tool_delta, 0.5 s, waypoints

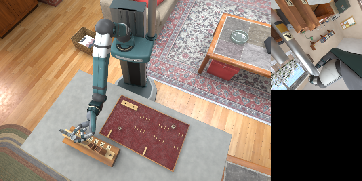R -329 777 150, -75 -24 -62, 62 5 -78, 10, tips 16 30 124, 16 65 125, 7 45 62. Base. Camera 1154, -5 89 45, 100 5 0

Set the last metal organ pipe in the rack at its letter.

R507500497500503504490t500509497i500491498m500500500 B500500500
